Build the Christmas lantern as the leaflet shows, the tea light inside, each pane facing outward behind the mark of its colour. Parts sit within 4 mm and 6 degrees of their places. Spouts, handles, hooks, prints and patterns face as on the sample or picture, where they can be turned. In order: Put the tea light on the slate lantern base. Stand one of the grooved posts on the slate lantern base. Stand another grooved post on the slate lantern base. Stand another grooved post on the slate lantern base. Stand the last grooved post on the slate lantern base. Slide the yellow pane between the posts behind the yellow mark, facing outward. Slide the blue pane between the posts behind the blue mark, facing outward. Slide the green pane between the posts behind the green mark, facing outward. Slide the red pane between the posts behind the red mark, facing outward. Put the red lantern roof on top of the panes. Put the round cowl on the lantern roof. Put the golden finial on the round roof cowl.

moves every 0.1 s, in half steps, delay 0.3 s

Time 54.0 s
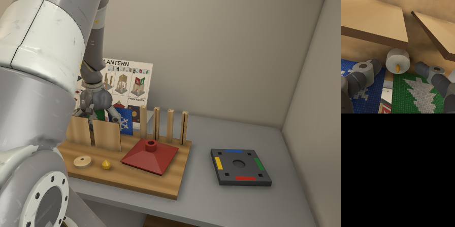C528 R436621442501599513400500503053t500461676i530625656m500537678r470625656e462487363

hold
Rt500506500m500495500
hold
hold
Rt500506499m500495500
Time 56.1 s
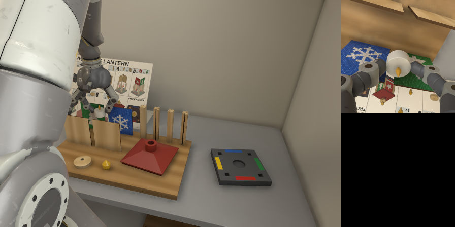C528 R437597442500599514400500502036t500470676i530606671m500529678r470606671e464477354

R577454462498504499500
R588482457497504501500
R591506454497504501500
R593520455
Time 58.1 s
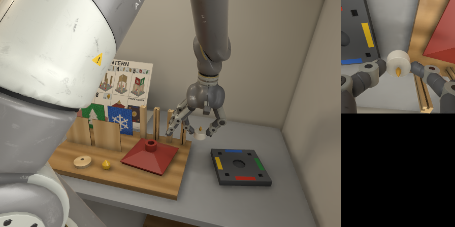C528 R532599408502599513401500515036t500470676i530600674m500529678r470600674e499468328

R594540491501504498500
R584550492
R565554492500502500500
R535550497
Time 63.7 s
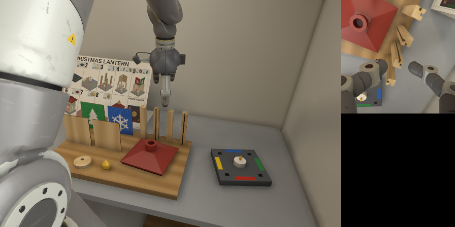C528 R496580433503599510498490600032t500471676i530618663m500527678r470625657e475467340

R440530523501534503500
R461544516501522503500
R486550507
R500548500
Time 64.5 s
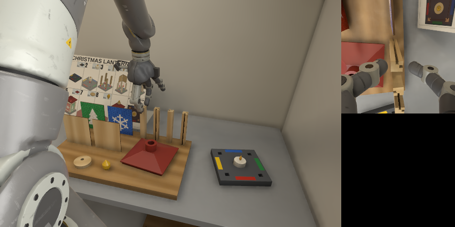C528 R478594441503600509533490594032t500471676i530616665m500527678r470625657e466473350

Ri500505496
Rt500503500i500506495m500497500
Rt500511500m500489500
R502502501i500503497
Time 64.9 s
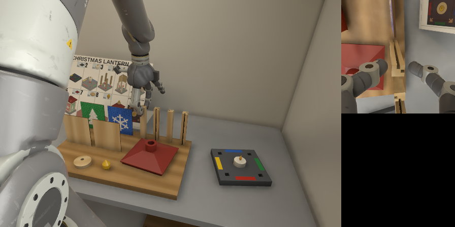C528 R478596441503600509533490594032t500471676i530619662m500527678r470625657e466474352

Rt500508500m500493500
R500502500t500506498i500499500m500492497r500498502
R499502497t500513494i500494505m500478490r500496504
R501500498t500521490i500493506m500466482r500493506
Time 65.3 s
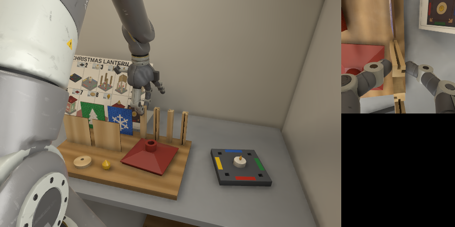C528 R478596441503600509533490594017t500479676i530624658m500519678r470625657e466474352

R500486500t500522490i500492506m500466482r500492506
R500466500t500522490i500492506m500465482r500492506
R500450500i500492506r500492506
R500440500i500492505r500492505
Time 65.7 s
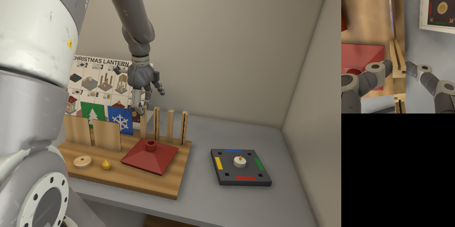C528 R478596441503600509533490594013t500481675i530619662m500517677r470620661e466474352

R500422500i500492505r500492505
R500402500i500492505r500492505
R502392497i500492505r500492505
R504392493499504502500i500492505r500492505
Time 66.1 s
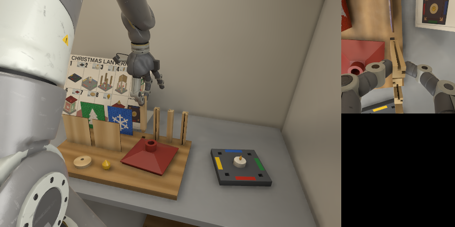C528 R478585441503600509533490594012t500481675i530609669m500517677r470610668e466471348

R513396487499508502500i500493504r500491504
R524402475498512499500
R538424456497522501500r500495502
R552452438499530502500
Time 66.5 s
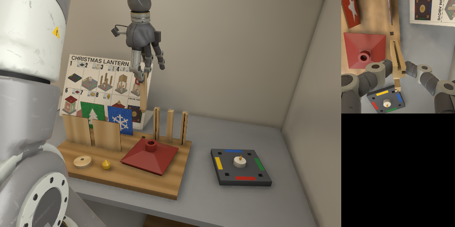C528 R479561440503599510535490593012t500481675i530600674m500517677r470601673e465465340

R562490430497534501500
R564518427497536501500
R565532433497536501500
R568532435497536501500
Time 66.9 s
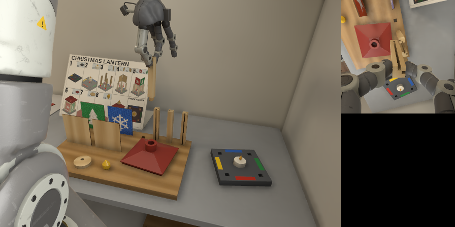C528 R488547429504600509551490585012t500481675i530597676m500517677r470595676e465459330

R573530438497538501500
R576532442498536499500
R577532447500536500500
R579532451500536500500
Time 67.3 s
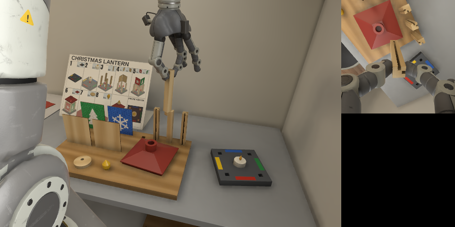C528 R501552416505600506570492571012t500481675i530597676m500517677r470595676e467456322

R583532456498536499500
R585532460498536499500
R589532465499536497500
R591536466499536497500e522516529
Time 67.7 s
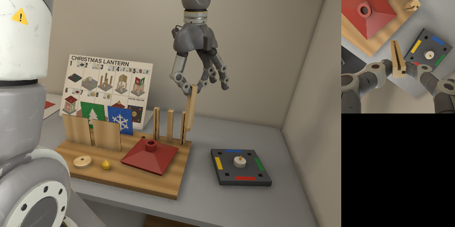C528 R520561402507600504589492545012t500481675i530597676m500517677r470595676e470455320

R586548470501534498500
R578560474501532498500
R561574480500524496500
R539584487502516497500
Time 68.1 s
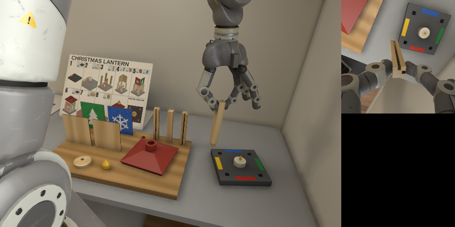C528 R540569394508600501598492518012t500481675i530597676m500517677r470595676e476458324

R518570495501508498500
R505548496
R498526499
hold
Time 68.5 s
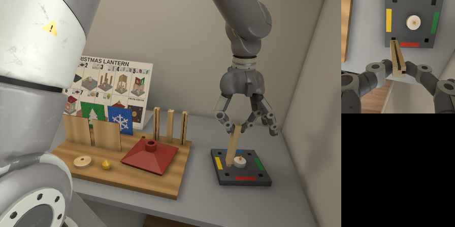C528 R552585390509600500600491502012t500481675i530597676m500517677r470595676e483464333

hold
hold
R498506499
R497512501
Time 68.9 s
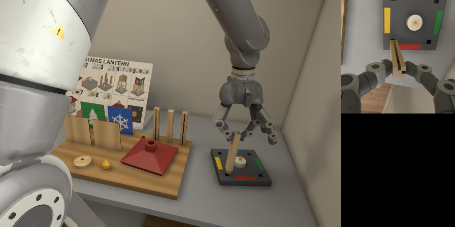C528 R552590390509600500600491502012t500481675i530597676m500517677r470595676e485466336

R499512502
R500510500
R500510500
R498510499
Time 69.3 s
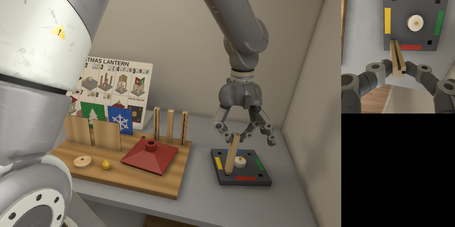C528 R552591390510600500600490502012t500481675i530597676m500517677r470595676e485467336

R498512499
R498516499
R498518499498500499500
R498520499
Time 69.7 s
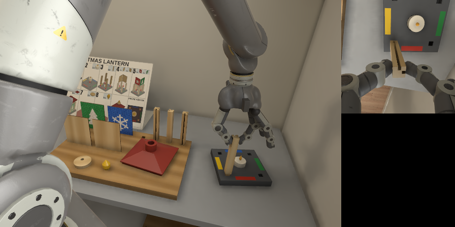C528 R552594390510600500600490502012t500481675i530597676m500517677r470595676e485467337

R498520499
R498522499
hold
hold
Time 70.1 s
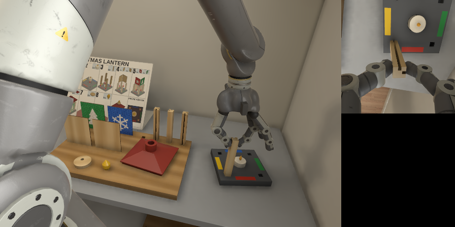C528 R552596391510599500599490502012t500481675i530597676m500517677r470595676e486468338

R498504499
hold
hold
R501502498
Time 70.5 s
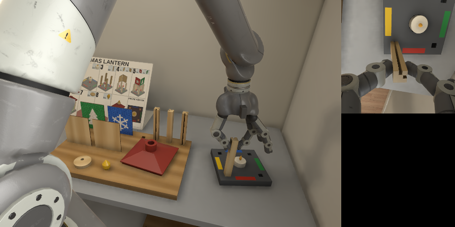C528 R551598390510599499599490502012t500482674i530597676m500517677r470595676e486469339

Rt500516493m500473488
Rt500506498m500490497
R500500500t500499500m500501500
Rt500498500m500502500
Rt500497500m500502499
Rt500496500m500503499
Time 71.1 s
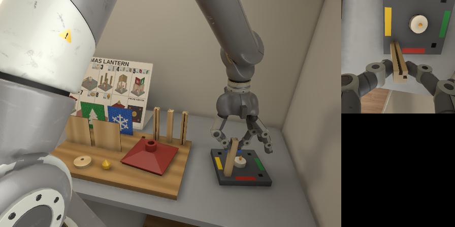C528 R552598390510599499599490502014t500481675i530597676m500519678r470595676e486469339

Rt500493501i500513492m500506500r500514493
Ri500517490r500517491
R501496498t500495501i500516490r500521488
R498474499i500516489r500517488
R497444501t500498500i500512491r500513490
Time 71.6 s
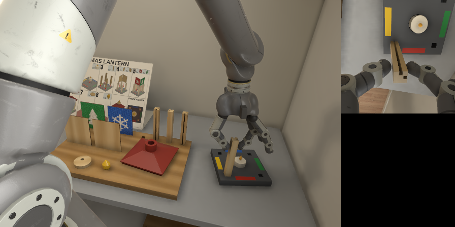C528 R552599390510599499599490502022t500477675i530599675m500522677r470597675e486469339

R491418503500494500500i500509492
R481406507500490500500
R465412513499480502500i500503497r500505496
R448428521499472502500r500505496
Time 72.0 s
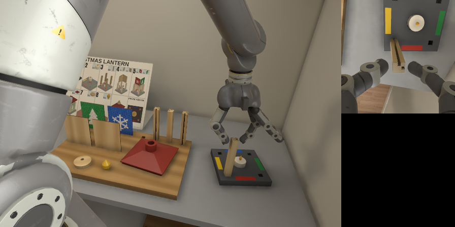C528 R551590390510599500599490502030t500472676i530621660m500526678r470619662e484467337

R439456527499466502500r500503497
R435482527498464503500
R437496531498464503500r500501499
R441500533499464502500r500503497
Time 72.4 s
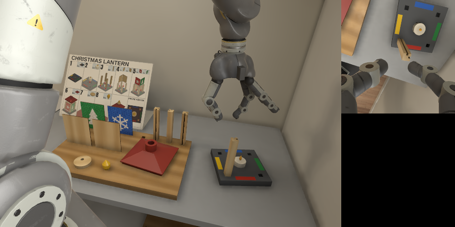C528 R544574393510599501598490516031t500472676i530625657m500526678r470624658e478460327

R441502536501464503500
R446502539501464503500
R450500544500464500500
R452500548500464500500
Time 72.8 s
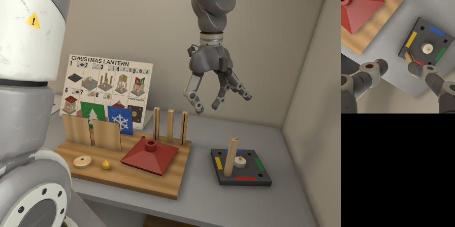C528 R530571400508600503590491543031t500472676i530625656m500526678r470622659e474458325

R456500550502464501500
R461500553502464501500
R465500558502464501500
R465502561502464501500
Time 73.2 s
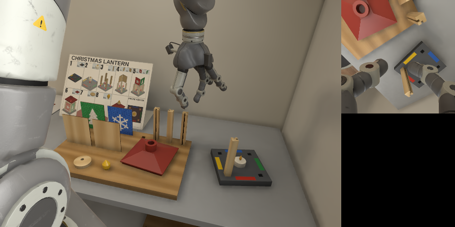C528 R517572411506600505572492569031t500472676i530625656m500526678r470622659e473459328

R467514562503464499500
R469528563503466499500
R476554551503472499500
R484578535503480499500
